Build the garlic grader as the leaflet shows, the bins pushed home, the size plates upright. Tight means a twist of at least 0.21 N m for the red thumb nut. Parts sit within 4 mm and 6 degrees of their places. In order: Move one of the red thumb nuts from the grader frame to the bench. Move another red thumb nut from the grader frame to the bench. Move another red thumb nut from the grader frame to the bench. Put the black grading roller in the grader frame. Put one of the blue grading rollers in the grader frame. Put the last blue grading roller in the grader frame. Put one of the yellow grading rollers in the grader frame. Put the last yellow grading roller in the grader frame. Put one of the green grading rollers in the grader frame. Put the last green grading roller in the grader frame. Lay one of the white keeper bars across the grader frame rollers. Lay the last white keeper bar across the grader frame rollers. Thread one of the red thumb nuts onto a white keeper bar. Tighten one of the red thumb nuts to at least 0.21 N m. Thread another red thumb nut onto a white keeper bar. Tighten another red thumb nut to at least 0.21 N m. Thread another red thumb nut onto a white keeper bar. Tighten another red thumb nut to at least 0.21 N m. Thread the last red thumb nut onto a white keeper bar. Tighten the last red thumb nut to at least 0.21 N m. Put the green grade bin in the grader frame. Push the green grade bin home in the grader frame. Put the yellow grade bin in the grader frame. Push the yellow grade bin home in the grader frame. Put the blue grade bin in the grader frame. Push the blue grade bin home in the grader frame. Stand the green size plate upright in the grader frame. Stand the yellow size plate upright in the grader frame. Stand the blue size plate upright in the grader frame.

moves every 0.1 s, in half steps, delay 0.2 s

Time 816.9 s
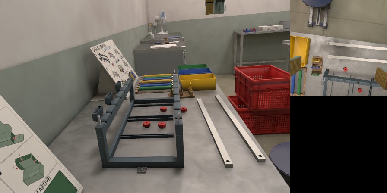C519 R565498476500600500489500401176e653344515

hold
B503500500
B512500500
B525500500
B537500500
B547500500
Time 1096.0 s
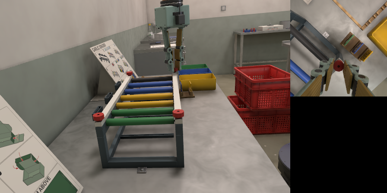C519 R528546493500600500590500543026e619390517

R500500500500584500500
R500500500500584500500
R500500500500584500500
R500500500500584500500
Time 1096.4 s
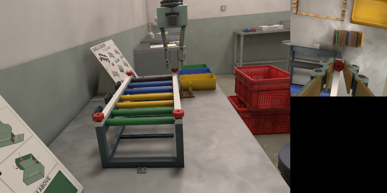C519 R528546493500600500599500483026e619390516

R500500500500582500500
R500500500498582501500
R500500500498584501500
R500500500500584500500
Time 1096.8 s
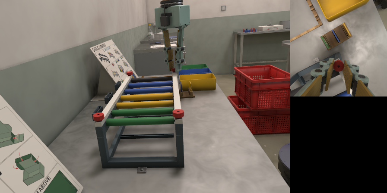C519 R528546493500600500570500429026e619390516

R500500500499584498500
R500500500499584498500
R500500500500584500500
R500500500500582500500
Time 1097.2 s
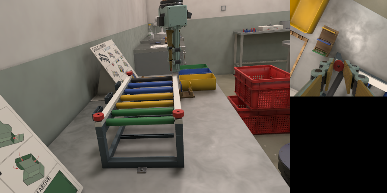C519 R528546493500600500516500401026e619390517

R500500500498582501500
R500500500500584500500
R500500500500584500500
R500500500500582500500
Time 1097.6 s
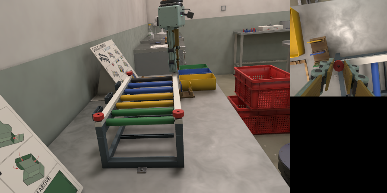C519 R528546493500600500456500410026e619390517

R500500500500582500500
R500500500500584500500
R500500500498584501500
R500500500500582500500
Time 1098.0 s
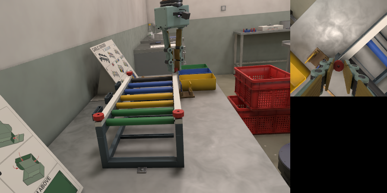C519 R528547493500600500412500453026e619390516

R500500500500582500500
R500500500500584500500
R500500500500584500500
R500500500500584500500
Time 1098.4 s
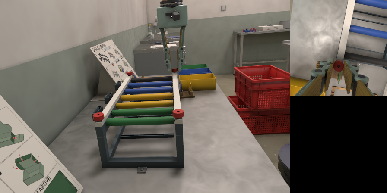C519 R528547493500600500401500512026e619390517

R500500500500582500500
R500500500500578500500
R500500500500566500510
R500500500500536500509
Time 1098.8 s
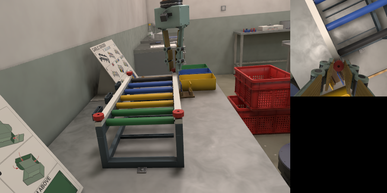C519 R528547493500600500427500568026e619390517

hold
R500498500500500500500
R500498500500490500500
R500500500500458500500
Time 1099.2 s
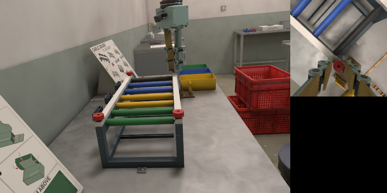C519 R528547493500600500450500587035e619390517

R500502500500430500500
R500500500500418500500
R500500500500416500500
R500500500500416500500
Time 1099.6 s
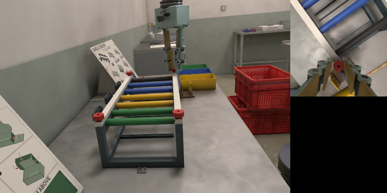C519 R528547493500600500429500570035e619390517

R500500500500416500500
R500500500500416500500
R500500500500416500500
R500500500500418500500
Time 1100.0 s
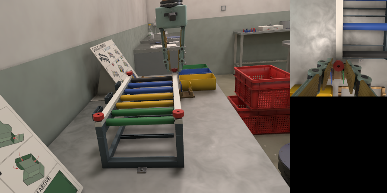C519 R528546493500600500401500515035e619390517

R500500500500418500500
R500500500500416500500
R500500500500416500500
R500500500500418500500
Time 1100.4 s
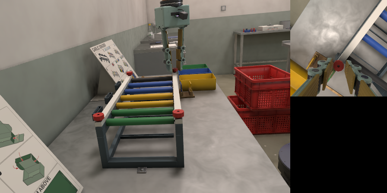C519 R528546493500600500411500455035e619390517

R500500500500418500500
R500500500500416500500
R501500502500416500500
R501500502500416500500
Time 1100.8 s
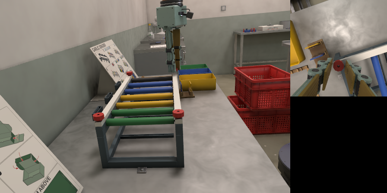C519 R528546493500600500453500412035e619390517

R500500500500416500500
R500500500500418500500
R500500500500418500500
R500500500500416500500
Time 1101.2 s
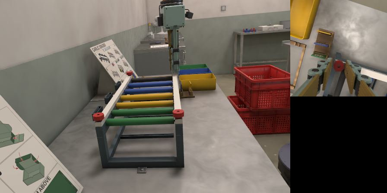C519 R528546493500600500514500401035e619390517

R500500500500416500500
R500500500500418500500
R500500500500418500500
R500500500500416500500
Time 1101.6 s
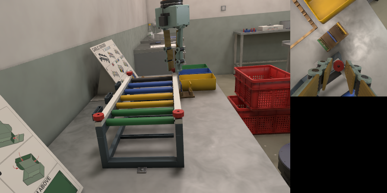C519 R528546493500600500569500427035e619390517

R500500500500416500500
R500500500500418500500
R500500500501418502500
R500500500501416502500
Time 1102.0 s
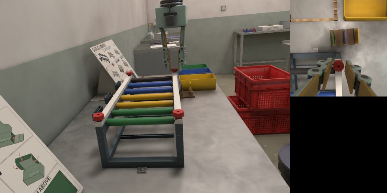C519 R528546493500600500598500481035e619390517

R500500500500416500500
R500500500500418500500
R500500500500418500500
R500500500500420500500
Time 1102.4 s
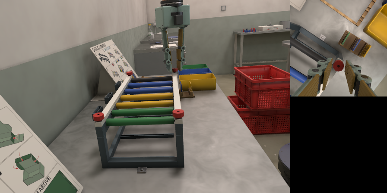C519 R528546493500600500591500541035e619390517

R500500500500426500500
R500500500500450500500
hold
hold
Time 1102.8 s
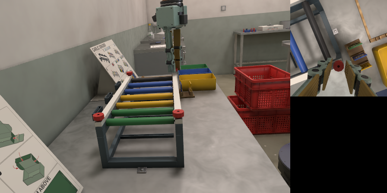C519 R528547493500600500553500585035e619390517

hold
R500500500500500500479
hold
hold
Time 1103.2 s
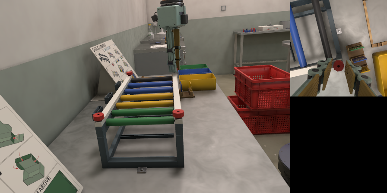C519 R528546493500600500545500589035e619390517

hold
hold
hold
R500500500500504500500
R500500500500528500500
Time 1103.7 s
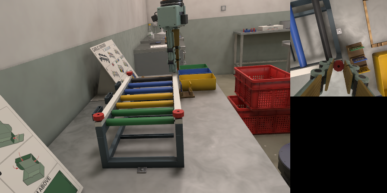C519 R528546493500600500545500589026e619390517

R500500500500560500500
R500500500500580500500
R500500500500584500500
R500500500500582500500
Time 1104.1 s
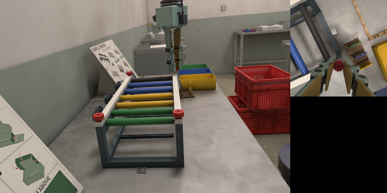C519 R528546493500600500569500572026e619390517

R500500500500582500500
R500500500500584500500
R500500500500584500500
R500500500500584500500
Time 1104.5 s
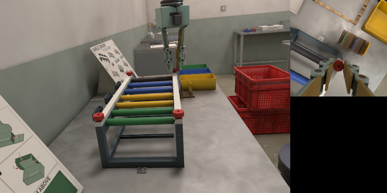C519 R528546493500600500598500519026e619390517

R500500500500584500500
R500500500500584500500
R500500500500582500500
R500500500500582500500
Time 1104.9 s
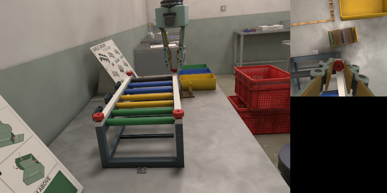C519 R528546493500600500591500458026e619390516

R500500500500584500500
R500500500498584501500
R500500500498584501500
R498500501500582500500
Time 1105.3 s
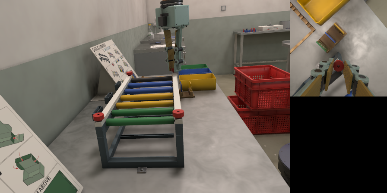C519 R528546493500600500549500413026e619390516

R500500500499584498500
R500500500499584498500
R500500500500582500500
R500500500500582500500
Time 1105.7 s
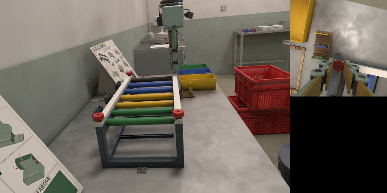C519 R528547493500600500490500401026e619390517

R500500500500584500500
R500500500500584500500
R500500500500584500500
R500500500500584500500
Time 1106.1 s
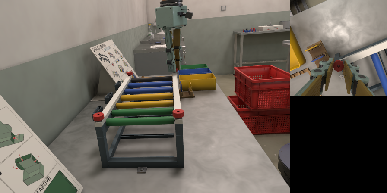C519 R528547493500600500434500425026e619390517

R500500500500582500500
R500500500500582500500
R500500500500584500500
R500500500500584500500
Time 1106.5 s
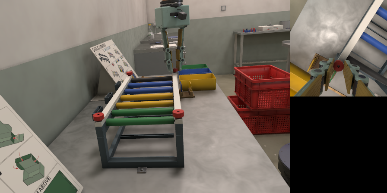C519 R528547493500600500403500477026e619390517

R500500500500584500500
R500500500500584500500
R500500500500582500500
R500500500500582500500
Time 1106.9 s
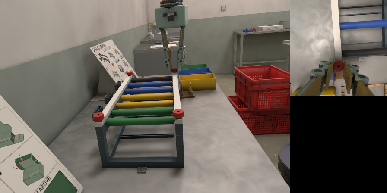C519 R528547493500600500408500538026e619390517

R500500500500578500500
R500500500500562500510
R500500500500532500508
hold
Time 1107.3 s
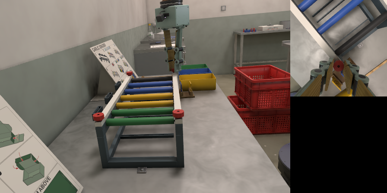C519 R528547493500600500444500583026e619390517

hold
R500500500500482500500
R500500500500452500500
R500500500500426500500
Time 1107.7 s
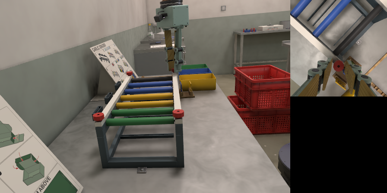C519 R528547493500600500450500587035e619390517

R500500500500416500500
R500500500500416500500
R500500500500418500500
R500500500500416500500
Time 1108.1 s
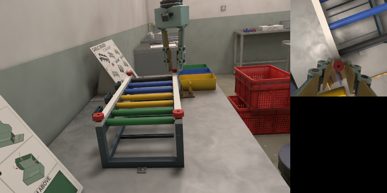C519 R528547493500600500413500549035e619390517

R500500500500416500500
R500500500500416500500
R500500500500418500500
R500500500500418500500
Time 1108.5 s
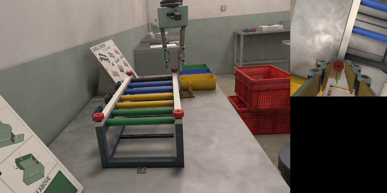C519 R528547493500600500401500489035e619390517

R500500500500416500500
R500500500500416500500
R500500500500416500500
R500500500500418500500
